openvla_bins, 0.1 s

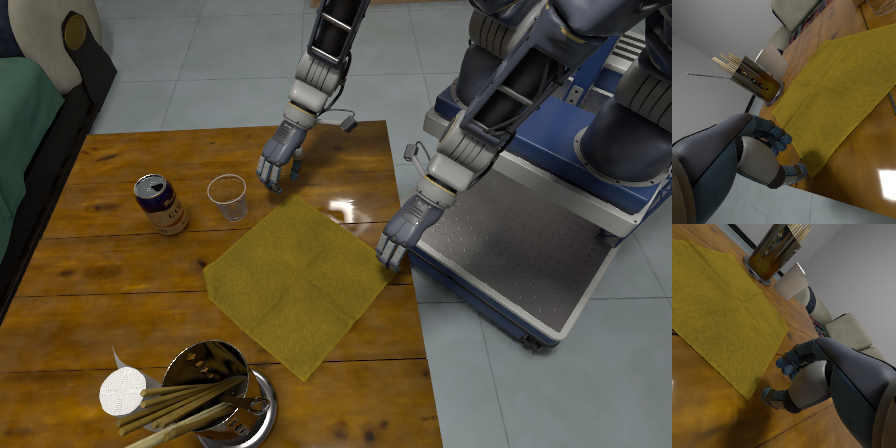R -99 -83 787, -8 66 75, -65 54 -54, 32, tips 13 17 104, 18 61 105, 3 62 105, -11 62 102. L 99 47 690, -8 65 75, 70 -50 51, 32, tips 13 -17 104, 18 -61 105, 3 -61 106, -11 -62 102. Camera 1217, -2 -57 -82

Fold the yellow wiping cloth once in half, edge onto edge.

129 133 132 132 129 127 101 128 128 128 128 128 128 128 128 128 128 128 128 127 134 133 131 128 122 102 128 128 128 128 128 128 128 128 128 128 128 128
